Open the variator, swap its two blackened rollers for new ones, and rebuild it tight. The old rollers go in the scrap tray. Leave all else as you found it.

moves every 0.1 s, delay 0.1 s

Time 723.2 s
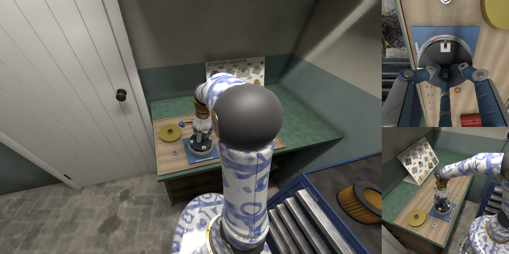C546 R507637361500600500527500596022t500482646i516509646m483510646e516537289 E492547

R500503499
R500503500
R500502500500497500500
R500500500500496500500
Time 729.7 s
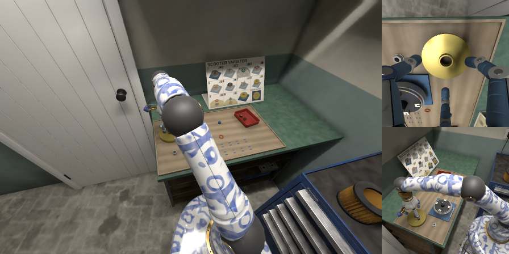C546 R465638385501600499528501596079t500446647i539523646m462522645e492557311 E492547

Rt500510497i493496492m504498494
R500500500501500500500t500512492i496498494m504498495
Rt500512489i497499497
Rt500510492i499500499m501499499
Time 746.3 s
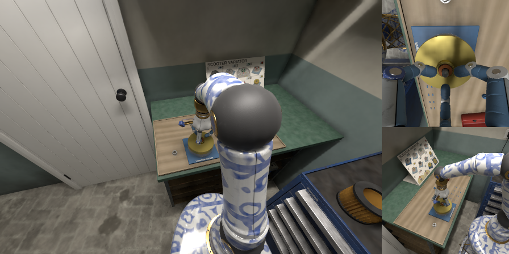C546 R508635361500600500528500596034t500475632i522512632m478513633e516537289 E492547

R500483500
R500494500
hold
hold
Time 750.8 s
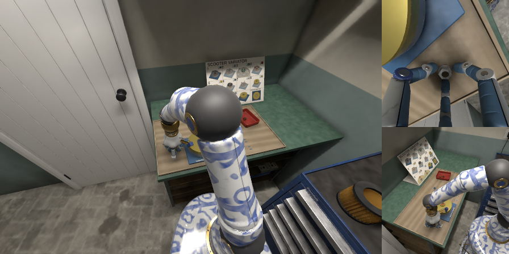C546 R475655353500600499418499443034t500475647i521513647m479512646e506542297 E492547

Rt500505500i496497500m504498500
hold
Rt500505500i496497500m504498500
Rt500505500i495497500m504498500
Rt500505500m504498500
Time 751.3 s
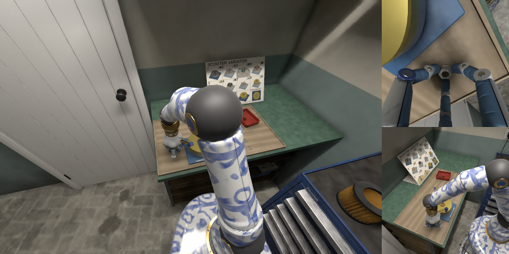C546 R475655353500600500418499443025t500480647i518510647m482511646e506542296 E492547

Rt500505500i495497500m504497500
Rt500501499i498499499m501499499
Rt500506497i492495495m507495496
Rt500511494i486492491m513492492
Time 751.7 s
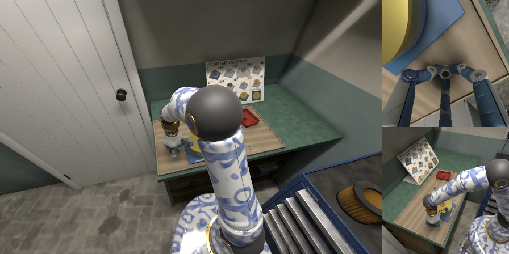C546 R475655353500600500418499443019t500483647i515509648m484509647e506542296 E492547

Rt500513493i483491490m516491491
Ri485491491
Rt500512494
hold
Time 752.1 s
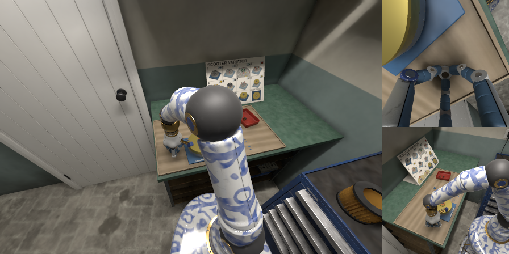C546 R475655353500600500418499443017t500484646i513508646m485509646e506542297 E492547

hold
R501485500500495500500
R504469501500489500500
R512459503500481500500
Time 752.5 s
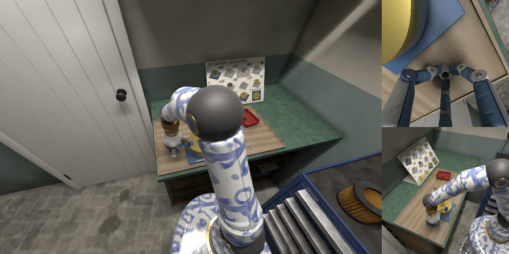C546 R475653352500600500419500441017t500484646i514508646m485509646e507541295 E492547

R522456506500474500500
R532460508500471499500
R540467510499470499500
R547476512499470499500
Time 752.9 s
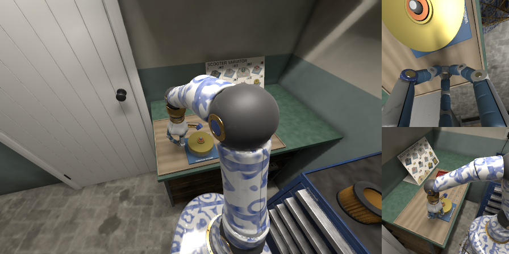C546 R484635355500600501445500416016t500484646i514508646m485509646e516537288 E492547

R549485512500471500500
R541498509500475500500
R529507507500480499500
R516507504500488499500
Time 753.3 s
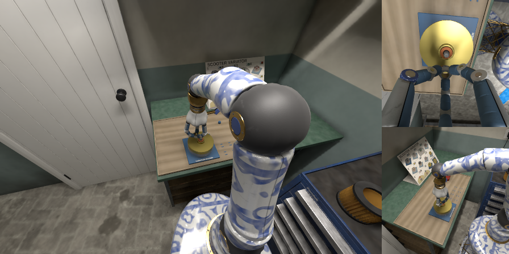C546 R503628360499600500485500401016t500484646i514508646m485509646e522535286 E492547

hold
R500500500
hold
hold
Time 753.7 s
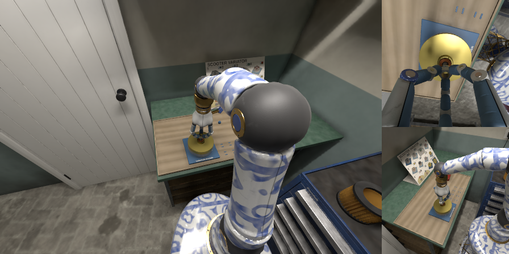C546 R508630361500600500495500400016t500484646i514508646m485509646e523535287 E492547

R501502500
R501504501
R501505501
R501505500
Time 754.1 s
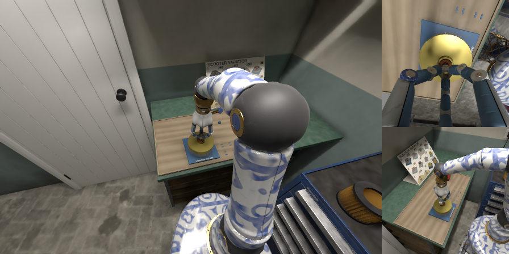C546 R508631361500600500495500400016t500484646i514508646m485509646e523536288 E492547

R501505500
R500504500
R500504500
R500504500
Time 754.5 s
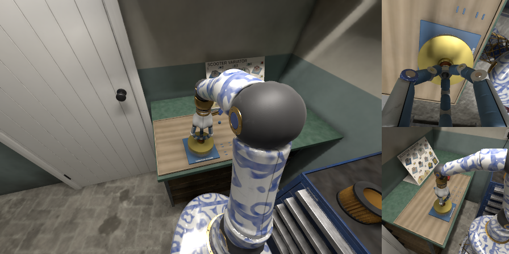C546 R508633361500600500495500400016t500484646i514508646m485509646e523536288 E492547

R500504500
R500504500
R500500500
hold
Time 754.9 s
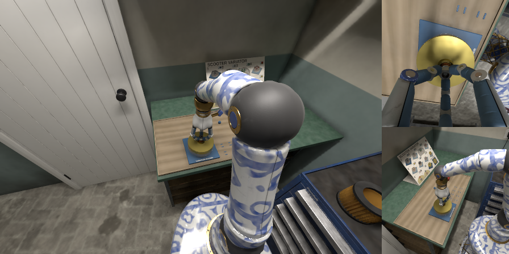C546 R508634361500600500495500400016t500484646i514508646m485509646e523536289 E492547

hold
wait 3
R500500501500504500500
R500500501500522500500
R500500501500541500500
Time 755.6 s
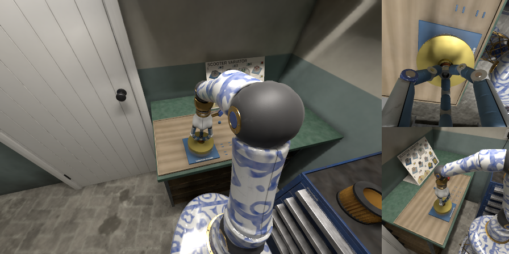C546 R508634361500600500488500401016t500485646i514508646m485510646e523536289 E492547

R500500501500550500500
R500500501500552500500
R500500501500553500500
R500500501501553500500
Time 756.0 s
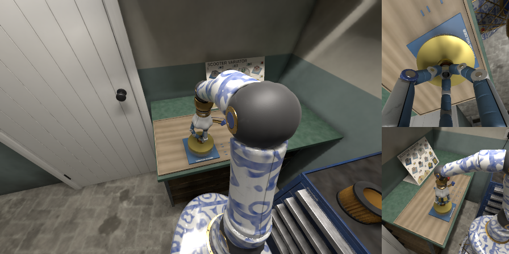C546 R508635361500600500424500435017t500485646i515507646m486510646e522536289 E492547

R500500501501553499500t500511495i483492491m514489491
R500500501500552500500
R500500501500552500500i483493491m513488492
R501500501500553500500
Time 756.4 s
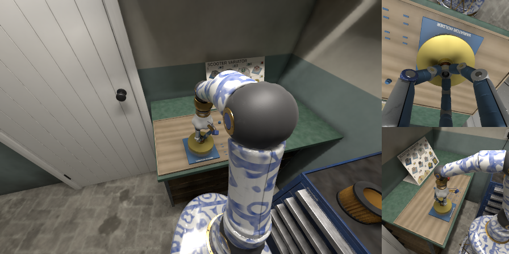C546 R508635361500600500400500507017t500484646i515507646m487510645e521536289 E492547

R501500501501552500500
R501500501501552500500
R501500501500553500500
R501500501500552500500e493501500
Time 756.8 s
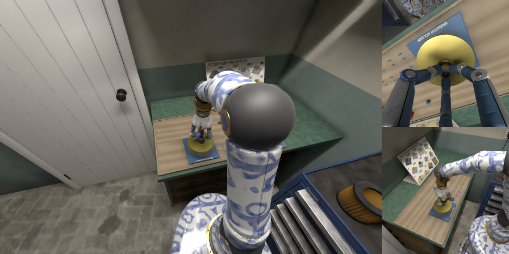C546 R508635361500600500435500576017t500484646i515507646m487509646e520536289 E492547

R501500501501552500500i482494491m512489492
R501500501501553500500
R501500501500552500500
R501500501500552500500
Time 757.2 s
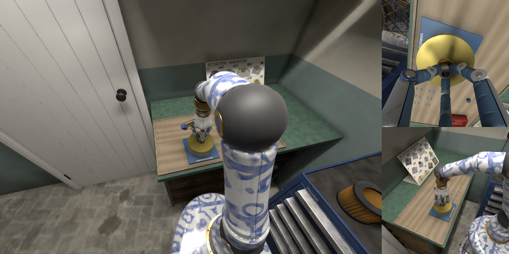C546 R508635361500600500508500600016t500484646i515507646m486508646e517536288 E492547

R501500501501552500500
R501500501501552499500
R501500501500552499500
R501500501500550500500
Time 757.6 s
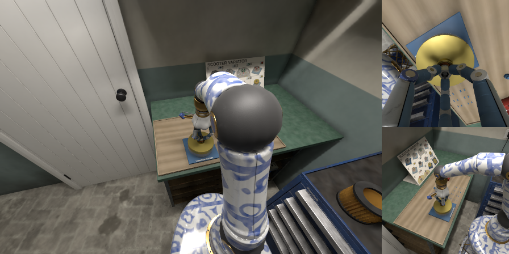C546 R508635361500600500576500565016t500483646i514507646m485508646e516537288 E492547

R501500500501538500500
R501500500501525500500i485493492m515491491
R501500500500518500500e494501500
R501500500500517500500
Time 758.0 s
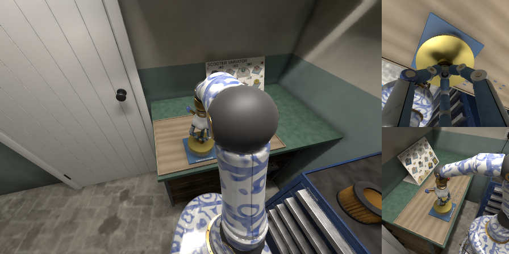C546 R508635361500600500598500518016t500483646i513507646m485508646e514537288 E492547

R501500500500517500500
R501500500500517500500
R501500500500517499500
R501500500500517499500
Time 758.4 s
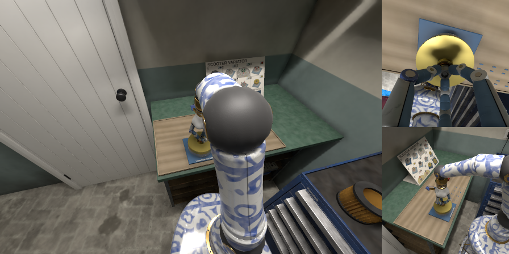C546 R508635361500600500600500492016t500483646i513507646m485508646e512537288 E492547

R501500500500516500500
R501500500500517500500
R500500500500517500500
R500500500500518500500t500510496i489495495m511493494
